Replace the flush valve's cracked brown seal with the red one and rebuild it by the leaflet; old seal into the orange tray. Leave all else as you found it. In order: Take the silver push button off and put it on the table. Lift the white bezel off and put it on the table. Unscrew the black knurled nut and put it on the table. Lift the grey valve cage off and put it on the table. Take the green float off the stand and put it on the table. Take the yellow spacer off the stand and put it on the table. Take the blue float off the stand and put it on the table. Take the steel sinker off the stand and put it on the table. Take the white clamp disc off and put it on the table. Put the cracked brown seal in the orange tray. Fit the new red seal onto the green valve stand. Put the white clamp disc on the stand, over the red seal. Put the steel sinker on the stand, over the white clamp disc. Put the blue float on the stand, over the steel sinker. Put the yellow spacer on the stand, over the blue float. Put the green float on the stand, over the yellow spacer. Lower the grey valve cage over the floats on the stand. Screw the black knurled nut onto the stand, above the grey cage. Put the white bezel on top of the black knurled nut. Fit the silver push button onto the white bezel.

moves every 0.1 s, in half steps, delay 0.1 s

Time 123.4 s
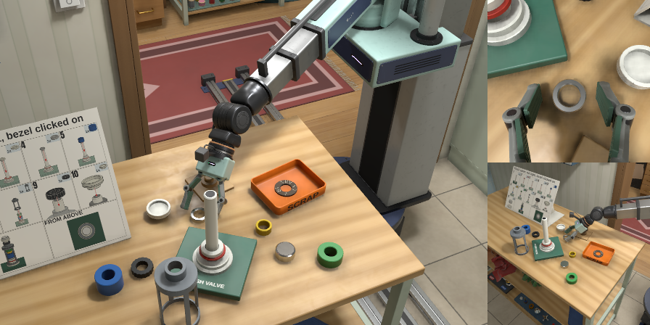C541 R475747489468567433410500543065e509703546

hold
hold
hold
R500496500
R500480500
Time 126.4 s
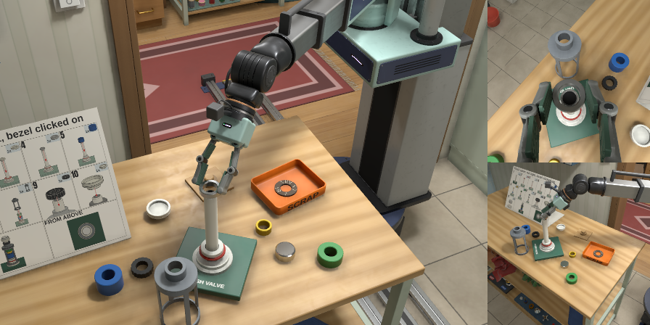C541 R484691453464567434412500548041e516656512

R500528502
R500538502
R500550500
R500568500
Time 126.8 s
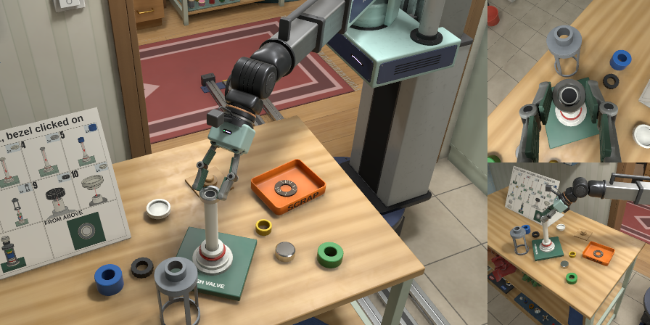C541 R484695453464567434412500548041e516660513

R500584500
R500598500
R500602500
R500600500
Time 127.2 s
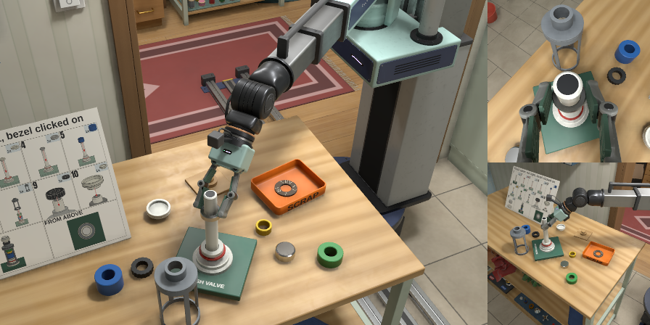C541 R484710453464567434412500548041e516672513

R500594500
R500578500
R500560502
R500538500
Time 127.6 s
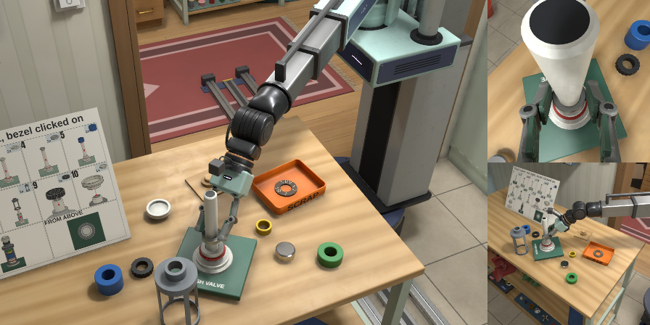C541 R484726453464566434412500548041e516686513

R500522500
R500508500
hold
hold
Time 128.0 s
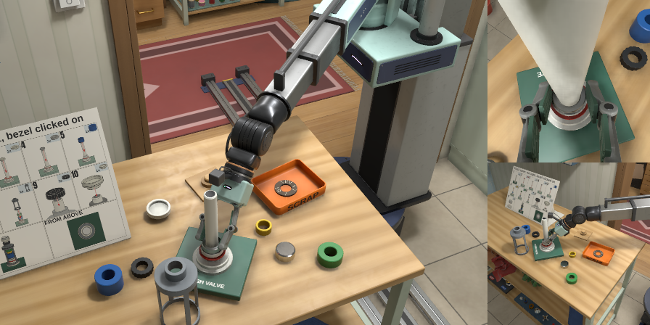C541 R484731453464567434412500548041e516690512

R500502500500500500519
hold
hold
hold
R500498500
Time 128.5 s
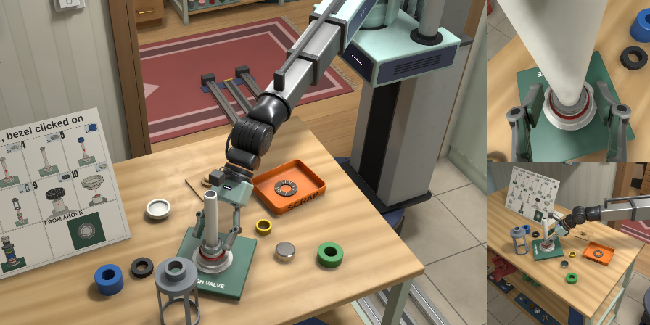C541 R484731453464567434412500548060e516691513

hold
R506500511
R518500531
R525500558500500500518
R526498587
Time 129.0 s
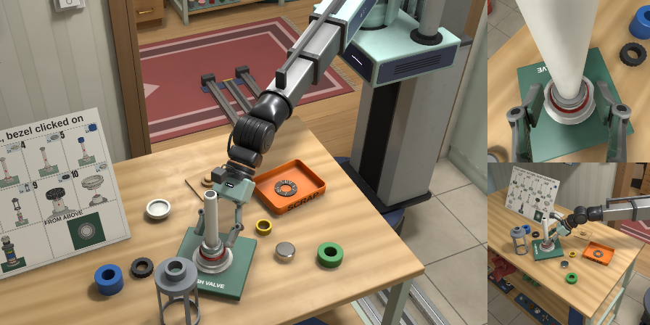C541 R486731456464567434412500548060e517691514

R499498594500502500500
R457500583500506500500
R412502549502508500500
R385506505502510500500
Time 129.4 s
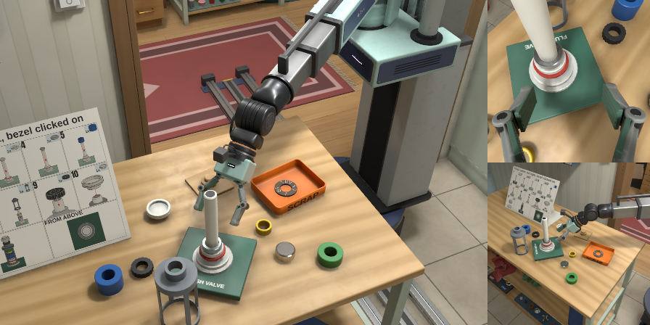C541 R486731470464566435413500549078e519690528

R376508468502510500500
R378510446500510500500
R383512432500510500500
R386512426500510500500
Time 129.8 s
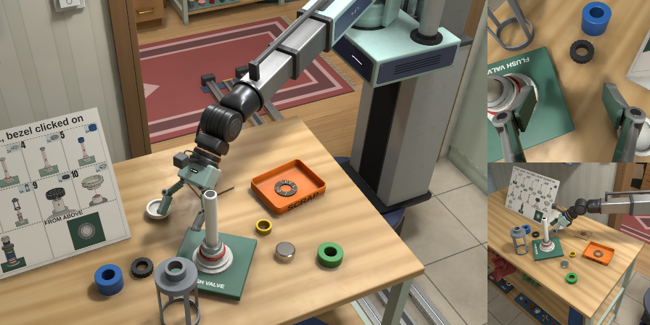C541 R463732466460567438416500554078e502691523

R392512423500510500500
R398510424500508500500
R410508433500508500500
R429506446
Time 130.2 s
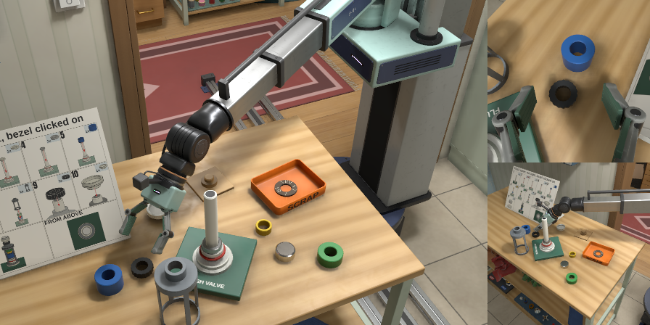C541 R444734453457567440419500558078e486693508

R453504464500504502500
R476502482
R491500494
hold
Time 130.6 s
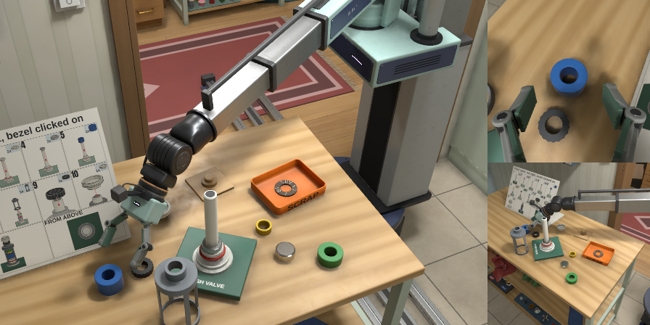C541 R437735447455567441420500560078e477694500

hold
hold
R494512491
R486524480
R478540470
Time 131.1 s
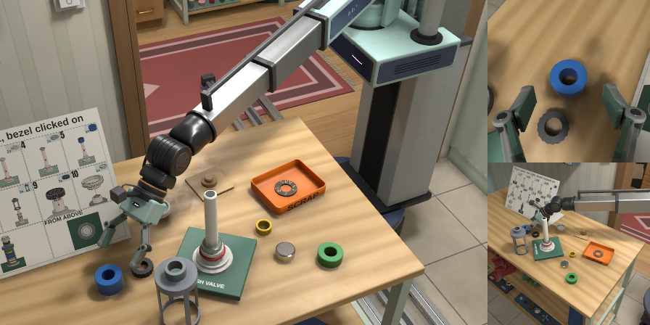C541 R436736446455567441420500560078e477695500

R473548466
R478548472
R484540479
R492526489
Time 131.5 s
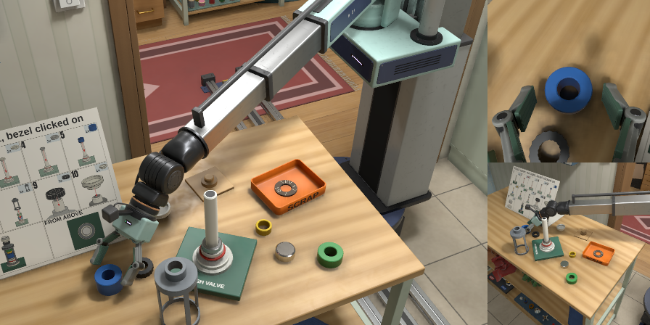C541 R432744441455567441420500560078e473701494

R497514494
hold
R500502500
R500502500500500500468
hold
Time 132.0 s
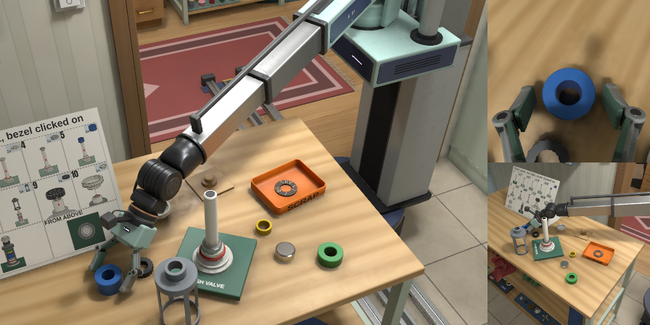C541 R431746439455567441420500560078e472704493

R500500500
hold
hold
hold
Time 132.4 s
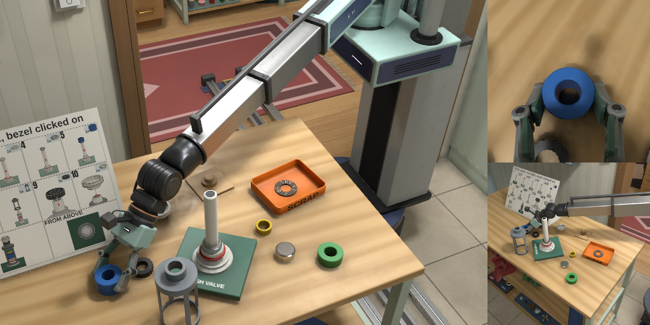C541 R431746439455567441420500560053e472704493

R500488500500500500492
R500468500
R500438500
R500410502500498500500
R504388501500496500500
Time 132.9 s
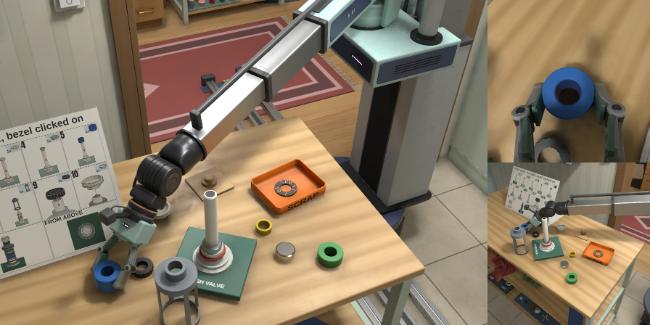C541 R431742439455567441420500560053e472700493

R509378502500494500500
R517372503498494500500
R528372507498494500500
R543378510500494500500
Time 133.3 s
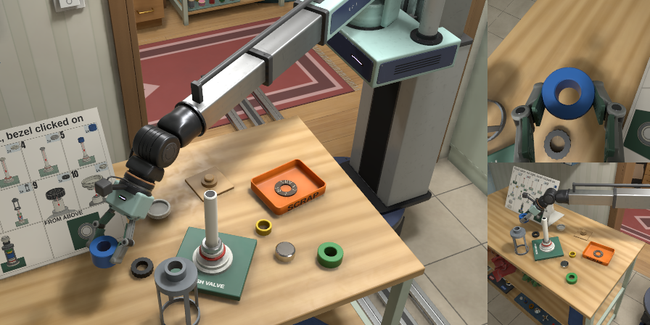C541 R432724440456567440419499558053e472682494

R556384514500492500500
R568394516
R581404521500494500500
R596420525500494500500
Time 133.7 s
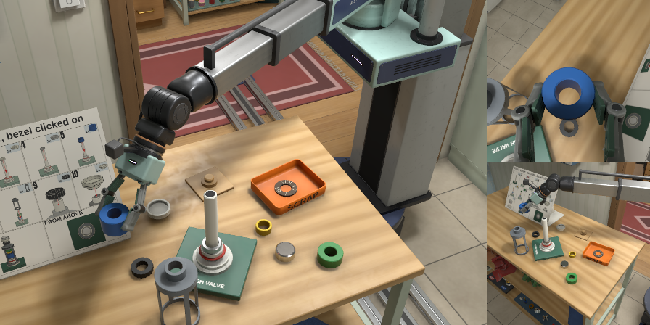C541 R441701442459567438416500555053e479664497

R609436526500492500500
R615452529500492500500
R622468530500492500500
R622482530500494500500
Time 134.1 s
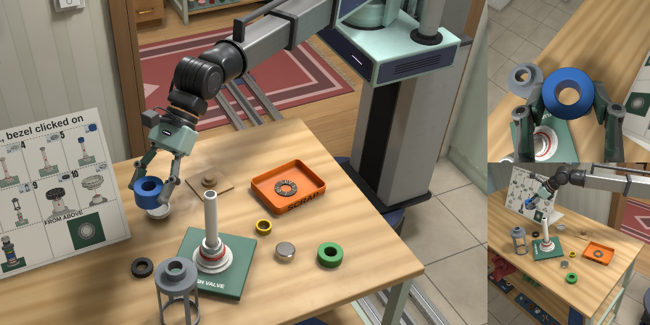C541 R459689447462567436414500551053e495654504

R617496529500494498500
R598510524
R568524518500496500500
R538528509
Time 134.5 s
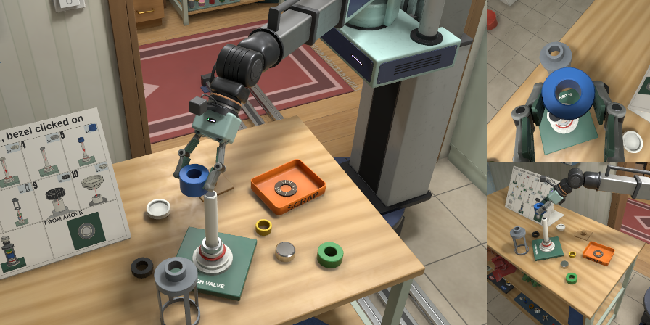C541 R479687452464567435413500549053e512652510

R517520503
hold
hold
hold
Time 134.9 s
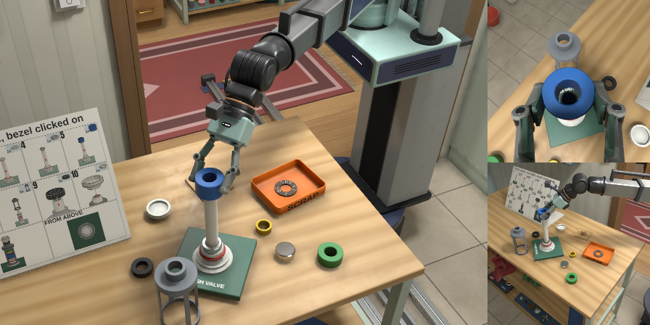C541 R484691453464567435412500548053e516656512

R500508500
R500514500
R500522500
R500528500
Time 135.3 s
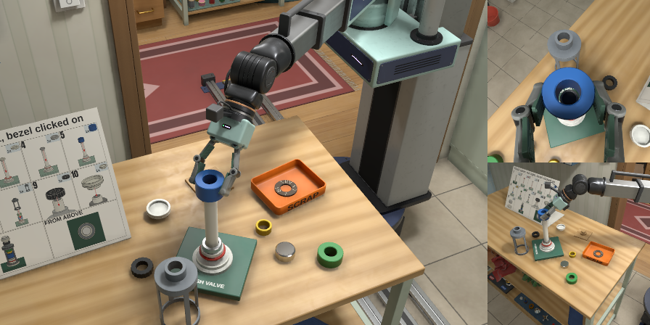C541 R484692453464567435412500548053e516656512

R500544500
R500560500
R500584500
R500602500
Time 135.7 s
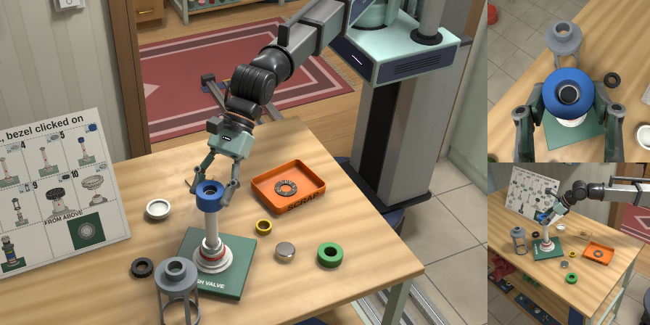C541 R484700453464567435412500548053e516663512

R500616500
R500616500
R500598500
R500576500
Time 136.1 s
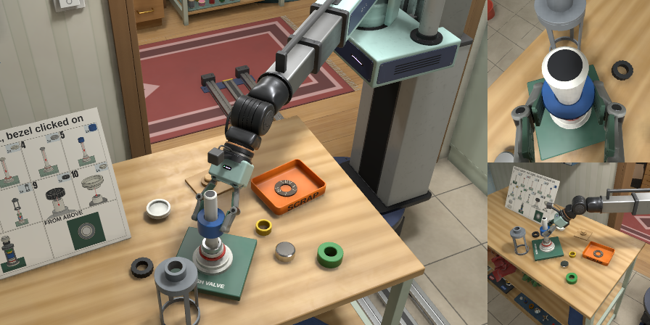C541 R484720453464567435412500548053e516679512

R500546500
R500526500
hold
hold
